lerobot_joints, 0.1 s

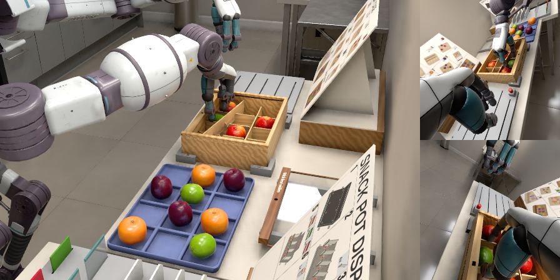R joints 122 18 -81 82 92 -60 -12, 807 167 868, 0 0 -100, 28 96 0, 33, tips 19 21 153, 27 93 154, 9 56 78. L joints 98 69 -41 96 96 -79 -22, 745 436 960, 0 0 -100, -71 71 0, 16, tips 22 -40 153, 34 -76 155, 9 -76 154. Torso joints 271. Base. Camera 1154 -966 1459, -27 82 -50, 95 31 -1
{"right_j1.pos": 121.7, "right_j2.pos": 17.9, "right_j3.pos": -81.3, "right_j4.pos": 81.8, "right_j5.pos": 91.8, "right_j6.pos": -60.4, "right_j7.pos": -12.3, "right_grip.pos": 27, "right_thumb_x.pos": 19.4, "right_thumb_y.pos": 21.5, "right_thumb_z.pos": 152.7, "right_index_x.pos": 27.0, "right_index_y.pos": 92.8, "right_index_z.pos": 154.2, "right_middle_x.pos": 8.9, "right_middle_y.pos": 56.3, "right_middle_z.pos": 78.3, "left_j1.pos": 98.5, "left_j2.pos": 68.5, "left_j3.pos": -40.5, "left_j4.pos": 96.0, "left_j5.pos": 96.2, "left_j6.pos": -79.4, "left_j7.pos": -22.0, "left_grip.pos": 13, "left_thumb_x.pos": 21.6, "left_thumb_y.pos": -40.1, "left_thumb_z.pos": 152.9, "left_index_x.pos": 33.8, "left_index_y.pos": -75.9, "left_index_z.pos": 154.7, "left_middle_x.pos": 9.0, "left_middle_y.pos": -76.3, "left_middle_z.pos": 154.5, "t1.pos": 271.0, "forward.pos": 0.0, "left.pos": 0.0, "turn_left.pos": 0.0}

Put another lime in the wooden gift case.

{"right_j1.pos": 121.8, "right_j2.pos": 17.9, "right_j3.pos": -81.2, "right_j4.pos": 81.8, "right_j5.pos": 91.8, "right_j6.pos": -60.4, "right_j7.pos": -12.3, "right_grip.pos": 28, "right_thumb_x.pos": 21.4, "right_thumb_y.pos": 21.5, "right_thumb_z.pos": 153.7, "right_index_x.pos": 22.0, "right_index_y.pos": 94.8, "right_index_z.pos": 155.2, "right_middle_x.pos": 8.9, "right_middle_y.pos": 54.3, "right_middle_z.pos": 93.3, "left_j1.pos": 98.5, "left_j2.pos": 68.5, "left_j3.pos": -40.5, "left_j4.pos": 96.0, "left_j5.pos": 96.2, "left_j6.pos": -79.4, "left_j7.pos": -22.0, "left_grip.pos": 13, "left_thumb_x.pos": 21.6, "left_thumb_y.pos": -40.2, "left_thumb_z.pos": 152.9, "left_index_x.pos": 33.8, "left_index_y.pos": -75.8, "left_index_z.pos": 154.7, "left_middle_x.pos": 9.5, "left_middle_y.pos": -76.9, "left_middle_z.pos": 154.5, "t1.pos": 271.0, "forward.pos": 0.0, "left.pos": 0.0, "turn_left.pos": 0.0}
